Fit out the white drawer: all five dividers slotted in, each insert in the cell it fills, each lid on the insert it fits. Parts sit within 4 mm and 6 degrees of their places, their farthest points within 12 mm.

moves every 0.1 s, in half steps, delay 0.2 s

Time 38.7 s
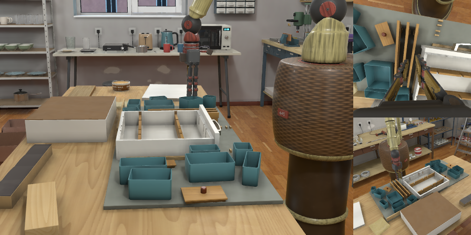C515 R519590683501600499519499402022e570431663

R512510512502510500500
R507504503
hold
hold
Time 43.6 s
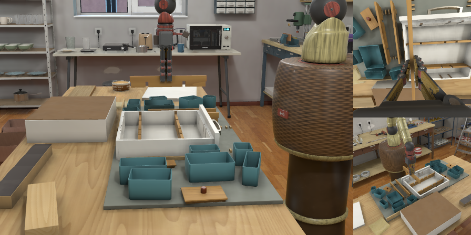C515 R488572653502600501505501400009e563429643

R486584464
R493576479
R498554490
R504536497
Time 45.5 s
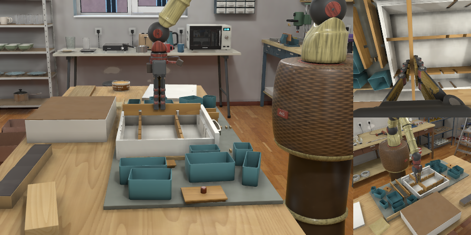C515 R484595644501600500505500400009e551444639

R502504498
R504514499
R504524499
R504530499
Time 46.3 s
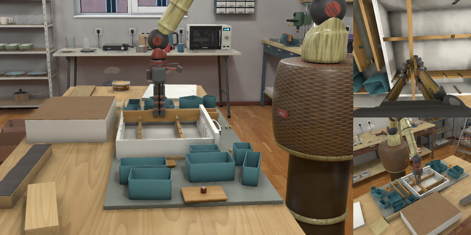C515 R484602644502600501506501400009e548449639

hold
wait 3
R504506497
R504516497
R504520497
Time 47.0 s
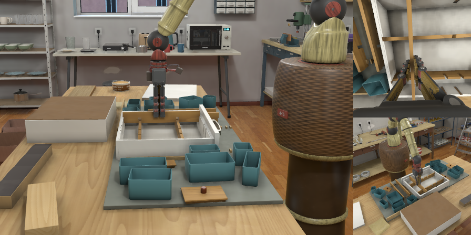C515 R484603644501600501506501400009e548450639

R504518499
R504510497
R504504497
hold
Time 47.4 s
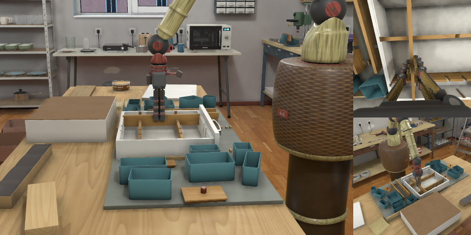C515 R484606644501600501506501400009e547452639

hold
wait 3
R502508500
R502518500
R502524500
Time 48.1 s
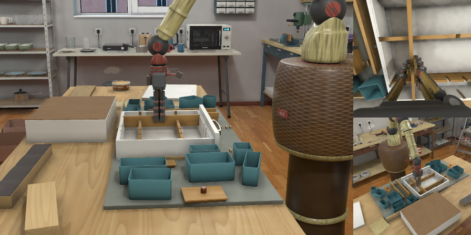C515 R484607644501600500506500400009e546453639

R504522499
R504514499
hold
hold
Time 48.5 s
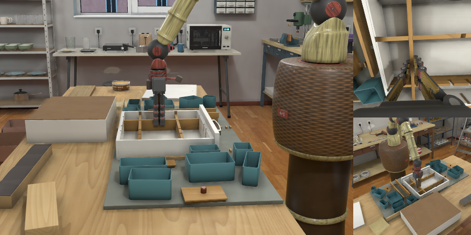C515 R484611644501600501506501400010e545456639

hold
hold
hold
R502496500
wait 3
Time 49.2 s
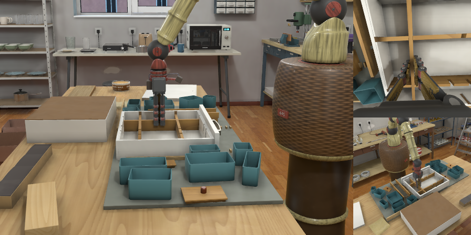C515 R484611644501600501506501400009e545456639

R504496499
hold
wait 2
R504496499500500500510
R502496500500500500508
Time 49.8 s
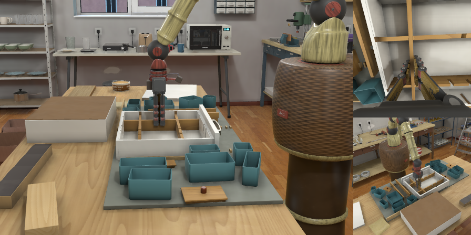C515 R484611644501600501506501400009e545456639

hold
hold
hold
hold
R504492497
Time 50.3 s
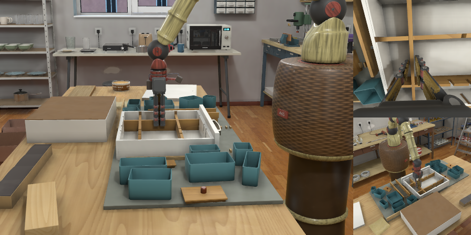C515 R484611644501600501506501400018e545456639

R504480497
R504466499500502502500
R502456502500512502500
R503456504500524500505
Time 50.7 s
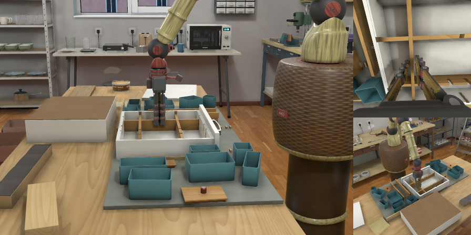C515 R484608644501600501506501400018e546453639

R503466508500534500500
R504474514500538500500
R505478517498540500500
R505480519498540500500
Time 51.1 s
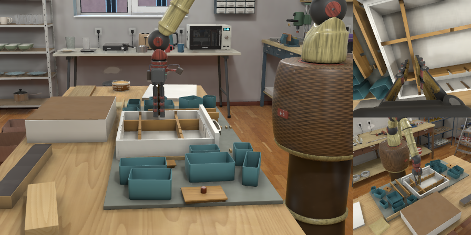C515 R484601646501600501484501401018e549448640

R507482519500540500500
R507484519500540500500
R505484519500540500500
R507486521500540500500
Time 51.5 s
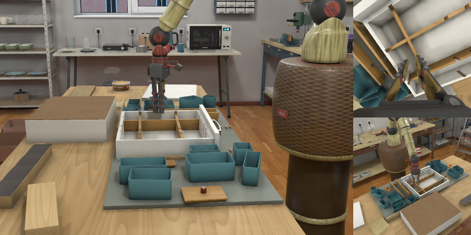C515 R485598650501600500457500410023e551446643

R508488523500540500500
R508490523500540500500
R506488523500538500500
R506488523502538500500
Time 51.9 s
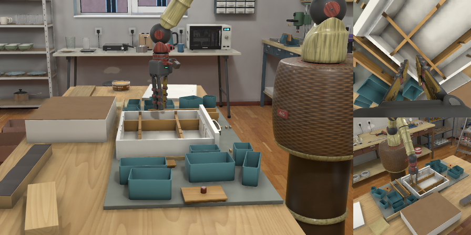C515 R486596655501600500433500426023e552445646

R508488523502540500500
R507490521500540500500
R506490523500540502500
R506490523500540502500
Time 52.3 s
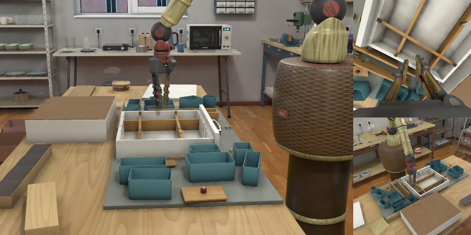C515 R487595660501600500415501448023e553444648

R508490523500540500500
R508492523500538500500
R508494525500538500500
R508492523500540500500
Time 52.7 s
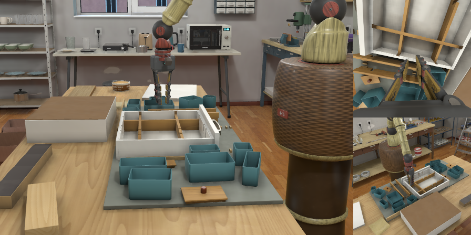C515 R487593665501600500403501474023e554443651

R506492523500540500500
R506492523502540500500
R508494525502540500500
R508494523500540500500
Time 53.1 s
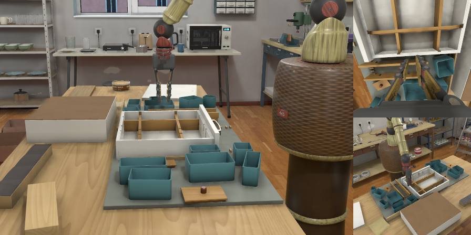C515 R488593670501600500400501503023e555443654

R506494523500538500500
R506494523500538500500
R508494523500540500500
R508494523500540500500
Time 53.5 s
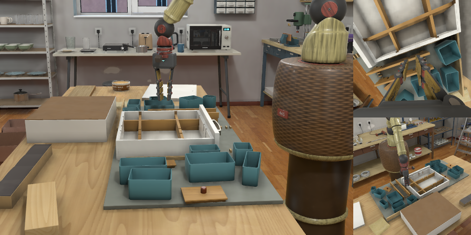C515 R489592676501600500405501531023e555443657

R508494523502540502500
R508494525502540502500
R508496525500538500500
R506496523500538500500
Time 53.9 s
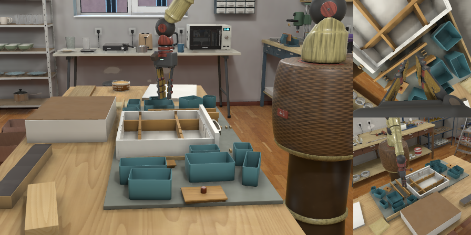C515 R490592681501600500418500557023e556442659

R508498523500540500500
R508496523500540500500
R508496525500540500500
R506496523500538500500
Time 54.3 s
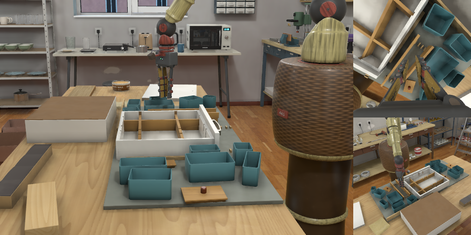C515 R491592686501600499437501578023e557443662

R508498523500538500500
R506498523500540500500
R506500525502540500500
R506502523502538500500
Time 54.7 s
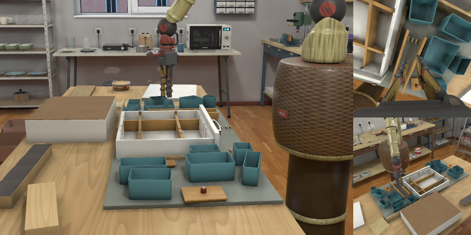C515 R492592691501600499462501592023e557444665

R507506519500536500500
R506506515500530502500
R505504509500522502500
R503502504500514500500
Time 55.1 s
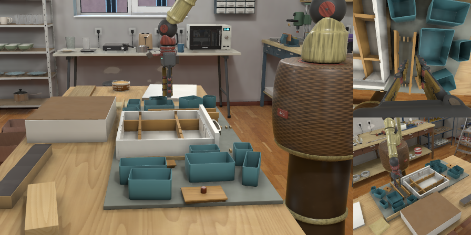C515 R493594696501600499487501599023e557445668

hold
hold
hold
hold
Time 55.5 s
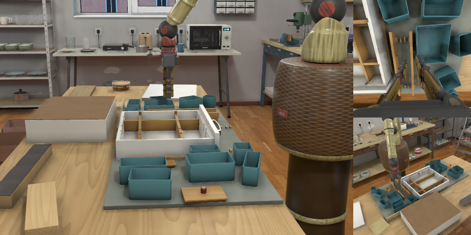C515 R493595696501600499493501600023e557446668

R522502499
R542510500502502502500
R561514501
R569514502
R563512501500502500500
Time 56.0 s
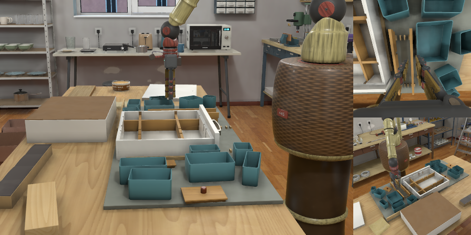C515 R498596696501600500494500600023e559444669

R553514500
R530514499
R518518499
R506524499502500500500
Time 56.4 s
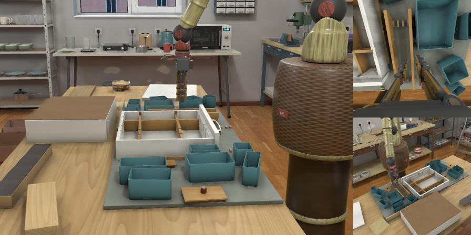C515 R510600696500600500495500600023e562443670

R504534499
R506540497
R504536499
R504528499
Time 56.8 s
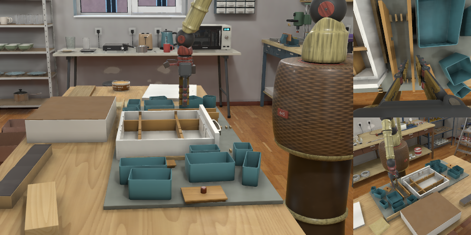C515 R511606696501600500495500600023e560448671

R502516500
R504506499
hold
R502496500
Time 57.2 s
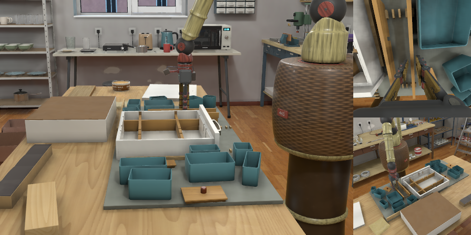C515 R511612696501600500495500600023e558452672

R502496498500500500477
hold
hold
R502496500
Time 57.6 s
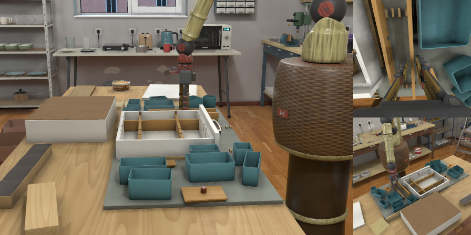C515 R511612696501600500495500600023e558452672

hold
hold
hold
hold
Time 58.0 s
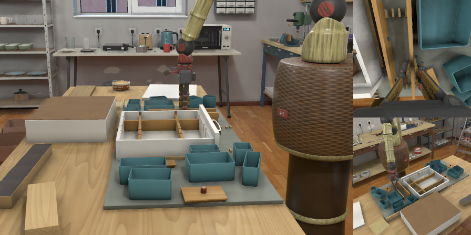C515 R511612696501600500494500600010e558452672

hold
hold
R502478500
R502458500500498500500
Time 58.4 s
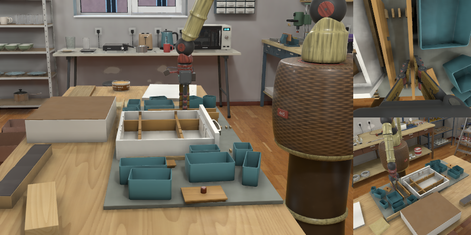C515 R511612696501600500494500600010e558452672

R502442498500488502500
R503440493500476500500
R500440488500466500500
R497444482500462500500
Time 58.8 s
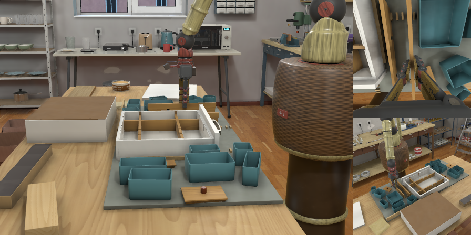C515 R511603696500600501486499599009e562444670

R496446476500460500500
R495448470500460498500
R495452466500460500500
R494456462500460500500
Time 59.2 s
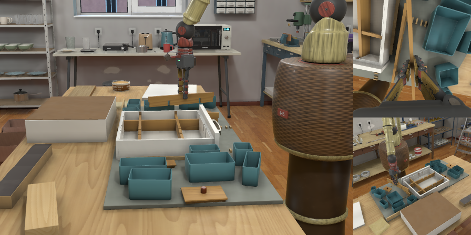C515 R509592692500600501459499591009e565437666

R494460458498460500500
R491460457498460500500
R493466455500462500500
R491468453500462500500
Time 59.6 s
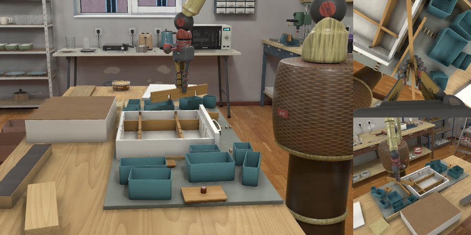C515 R508584684500600500434500575009e568431660

R490470451500460500500
R490472451500460500500
R490474449500460500500
R492476449498460500500
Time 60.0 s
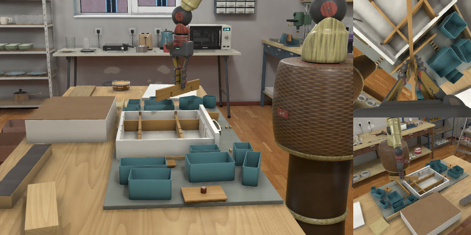C515 R505579674499600501416499554009e569427654

R490478447498460500500
R490480447498462500500
R490482447500462500500
R490484447500460500500
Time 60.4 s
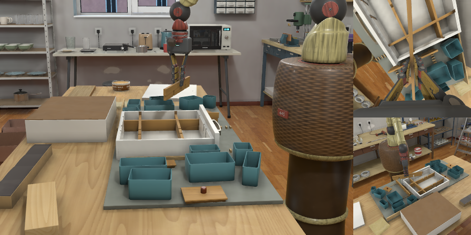C515 R502575663499600500404499528009e570425648

R490484445500460500500
R490486445498460500500
R490488445498462500500
R492492447498462500500
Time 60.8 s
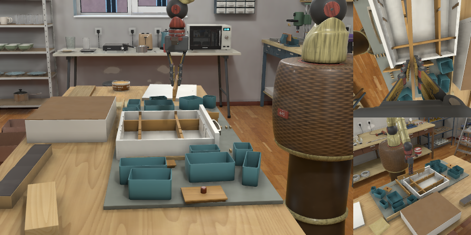C515 R500572652499600500400499499009e570424642

R492492445500460500500
R490492445500460500500
R490494445500460500500
R490496445498462500500
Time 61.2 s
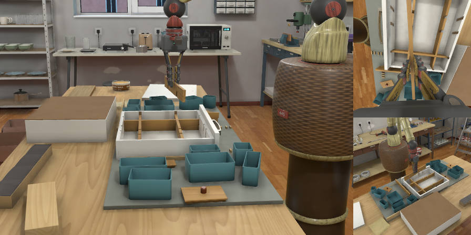C515 R497572641500600500404500471009e569424637

R490498445498462500500
R488498445500460500500
R490502445500460500500
R490504445500460500500
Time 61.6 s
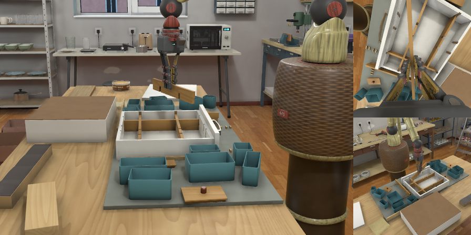C515 R494572629500600500417500445009e567426631

R492506445498460500500
R492508447498460500500
R490512449498462500500
R488514449500462500500
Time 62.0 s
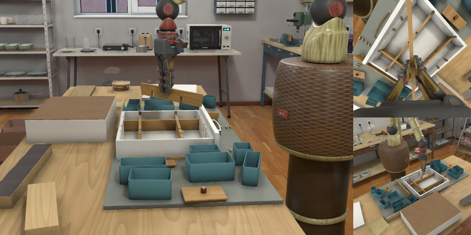C515 R492574618501600499436500423009e564428626

R490518451500460500500
R491522453500460502500
R491526457498460502500
R494532458498462500500
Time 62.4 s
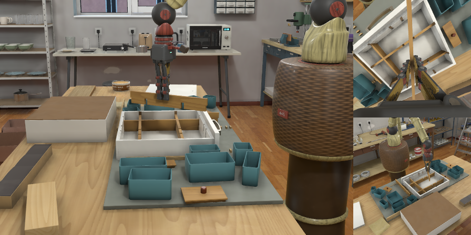C515 R489578608501600500460500408009e561432620

R495536464498462500500
R495542470500462500500
R497540480500464500500
R498536488500468500500
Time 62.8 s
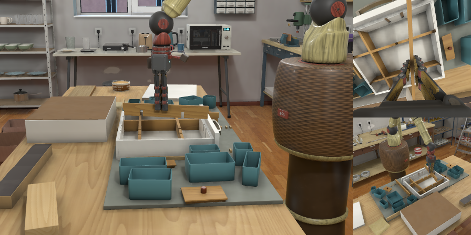C515 R487587600501600500487500401009e556439615

R499526494498476502500
R502518500498486502500
R504506501500494500500
hold
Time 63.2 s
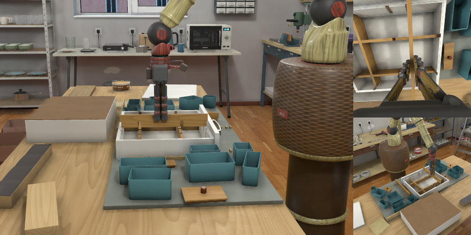C515 R487594598501600499505499400009e554444614

hold
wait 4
R500498502
hold
hold
